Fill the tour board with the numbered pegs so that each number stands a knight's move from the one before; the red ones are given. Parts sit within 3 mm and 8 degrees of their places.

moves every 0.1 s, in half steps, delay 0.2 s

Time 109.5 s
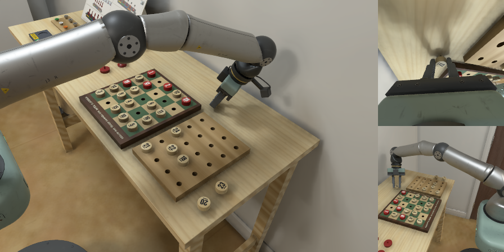C543 R524646431459589522453500411037e468570383

R500492500
R500480500
R500472500500498498500
R500472500499496496500
R500480500500490492500
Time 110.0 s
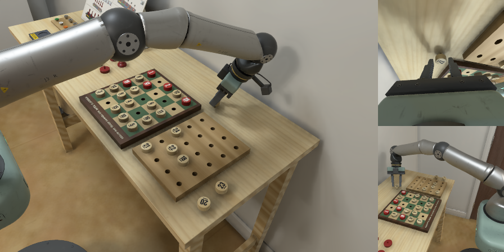C543 R524643431460589521454500411037e468568383

R502490500501482484500
R502498500499472476500
R500500500497464468500
R500500500496458464500
R502498500495456464500
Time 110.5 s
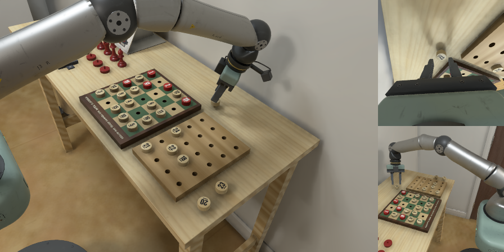C543 R524639431471594515471506405037e464560385

R504500497491460469500
R502500498490466473500
R500498500492474481500
R500498500494484489500
R502500500497492495500
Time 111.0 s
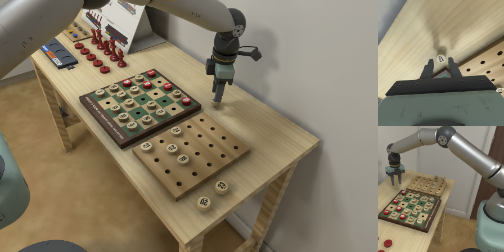C543 R525639431496600502509503400037e454546390

R500500502
hold
hold
hold
R500494500500504500500
R500490500500512498500
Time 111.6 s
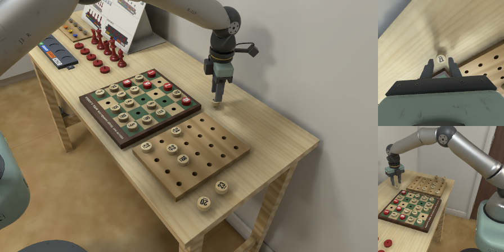C543 R525639431500600500515500401037e452544391

R500492500500528498500
R498498500500546500500
R500500498500564502500
R500500498500576500500
R498500500500570500500
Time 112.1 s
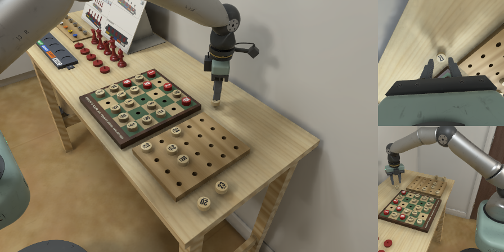C543 R525638431500600500487500401037e451543392

R498500500500556500500
R500506500500538500500
R500510500500522500500
R500508500500510500500
hold
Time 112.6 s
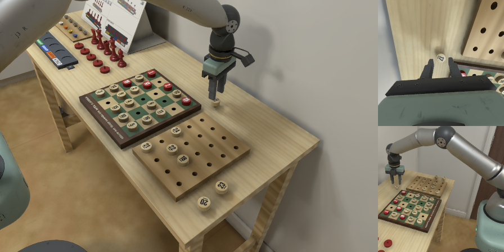C543 R524639431500600500438500421037e449544396

hold
R500500500500500500500
R500502500
R500514500
R500524500
R500528500
R500524500
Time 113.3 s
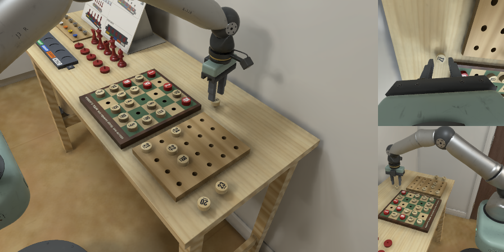C543 R524641431500600500436500423037e449545396

R500516500
hold
hold
R500500502500500500463
hold
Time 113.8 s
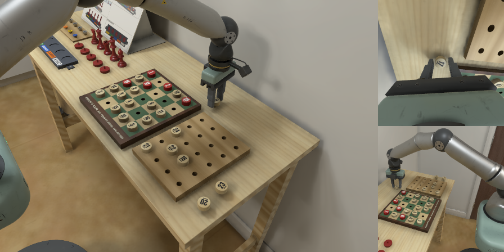C543 R524646431500600500436500423037e450548397

hold
hold
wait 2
R500480500
R500462500
R498452498500496500500
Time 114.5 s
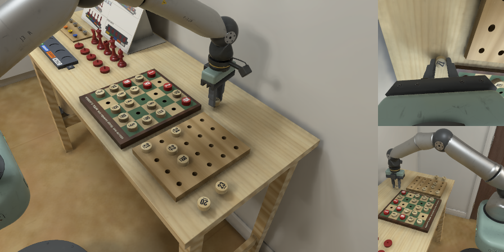C543 R524645431500600500436500423027e450548397

R496452499500488500500
R488462501500472500500
R482474500500456500500
R475488499500436500500
R469496498498422500500
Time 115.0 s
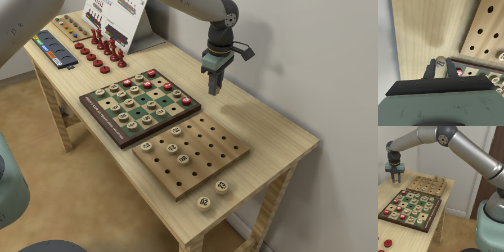C543 R523634431500600500449500414027e447541395

R467500499498418500500
R467500499500418502500
R467500499500418502500
R465500499500416500500
R465500499500416500500
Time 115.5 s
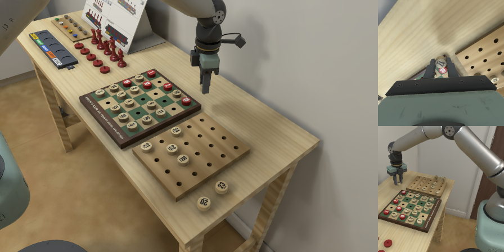C543 R514633431500600500522500402027e445534390

R467498499500418500500
R467500499500418500500
R465500499498416500500
R467500499500416500500
R467500499500418500500
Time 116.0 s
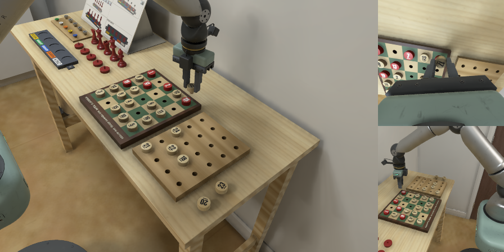C543 R504633430500600500586500448027e443527384

R465500499500418500500
R465500501500416500500
R467500499500416500500
R467500499500416502500
R467502499500418500500
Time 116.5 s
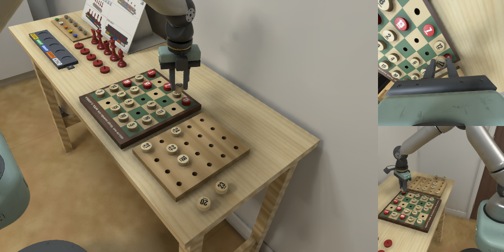C543 R495633430500600500596500527027e443523377

R467506499500420500500
R471510500498430500500
R478514501500444500500
R484516499500462500500
R492512500500478500500
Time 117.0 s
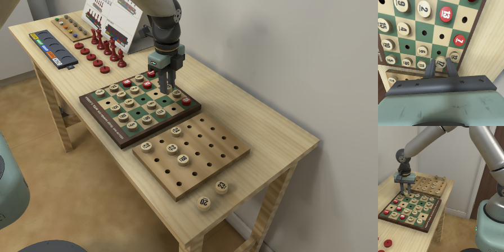C543 R486634430500600500554500584027e444521372

R496506501500488500500
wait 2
R500500500
R500502500
R500514500
R500526500
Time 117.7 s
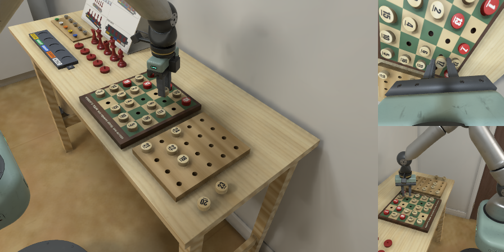C543 R485637430500600500540500592027e445522371

R500528500
R500524500
R500520500
R500516500
R500508500
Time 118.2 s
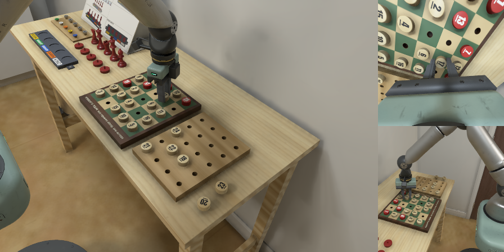C543 R485642430500600500540500592027e447525373

hold
hold
R500502500500500500510
hold
hold
hold
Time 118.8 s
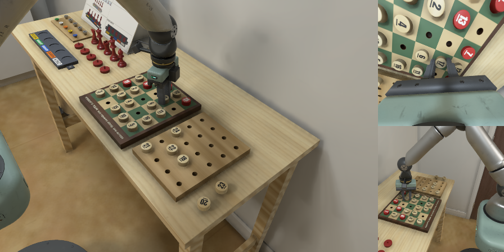C543 R485644430500600500540500592029e447526374

R500490500
R500476500
R502466498500502500500
R503466493500506500500
R504472481500518500500
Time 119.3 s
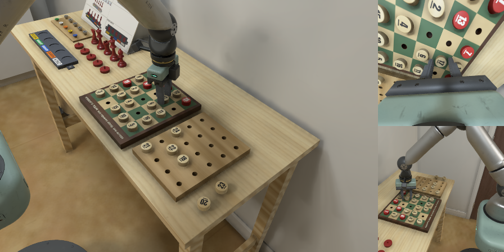C543 R485642430500600500540500592037e447524373

R509480463500534502500
R515488446500550500500
R517496427500566500500
R518500419500574500500
R521500416500578500500
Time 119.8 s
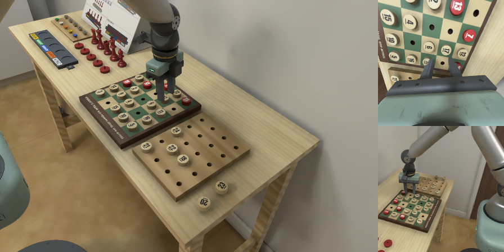C543 R487635422500600500562500579037e443519368

R522500418500578500500
R521500416500576500500
R521500416500576500500
R521500416500576502500
R521500416500576502500
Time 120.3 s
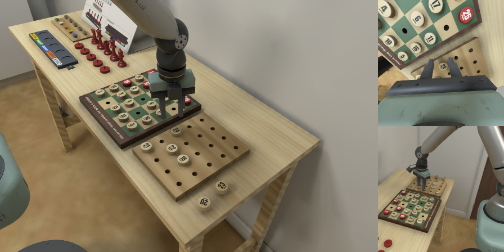C543 R492635399501600500599499516037e438514362

R522500418498576500500
R519502424498570500500
R515506436500558500500
R512510452500544500500
R508512470500528500500
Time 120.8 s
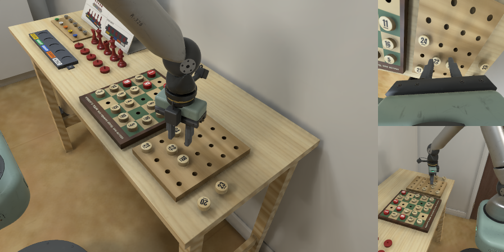C543 R498636376500600500584500446037e438512357

R505510485500514500500
R501504494
hold
hold
hold
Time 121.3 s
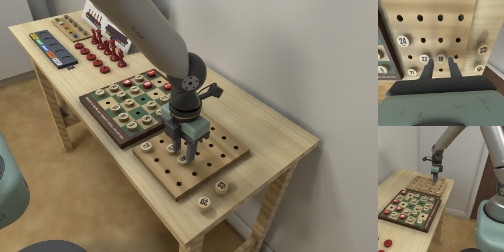C543 R500638368500600500569500427037e439513355

R500512500
R500526500
R500530500
R498524500
R500514500
R500508500
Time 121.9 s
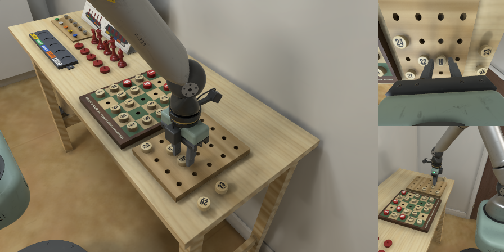C543 R500642368500600500569500428037e442515356

hold
hold
R500498500500500500463
hold
R500500500
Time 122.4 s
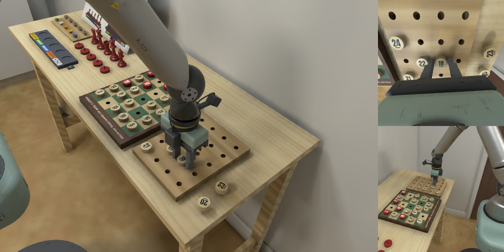C543 R499644368500600500569500428037e443516356

hold
hold
hold
R500480500
R500460502
R497452507
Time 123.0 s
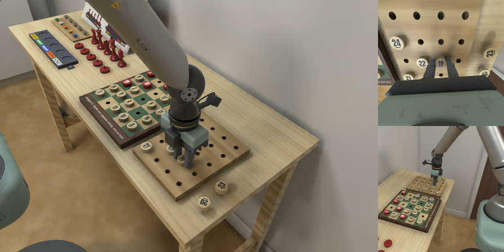C543 R499644368500600500569500428027e443516356

R497456515
R493468534
R487486556
R480496580
R475498597
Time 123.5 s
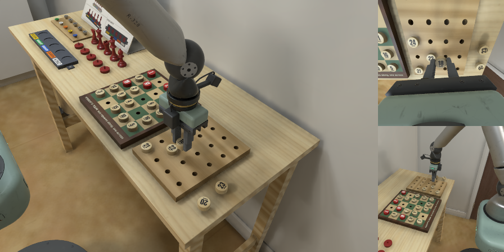C543 R498633374500600500569500428027e436511357

R475500603
R477500603
R475500603
R475500603
R475502603
